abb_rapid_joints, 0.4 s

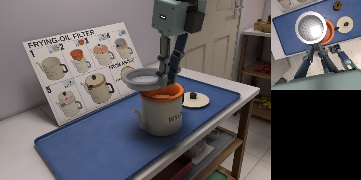R joints -96 60 -114 129 58 77 150, 378 95 1017, 21 -4 -98, -18 -98 0, 21. Torso joints 317. Camera 117 508 1221, 60 -67 -43, -77 -64 -8
MoveAbsJ [-96.0,60.0,-114.3,129.4,58.5,76.6,150.2], vmax, fine, tool0;
g_MoveTo 20.9;
Set_torso [316.8];

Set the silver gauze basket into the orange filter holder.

MoveAbsJ [-96.2,59.7,-115.0,130.7,58.2,76.1,148.9], vmax, fine, tool0;
g_MoveTo 1.3;
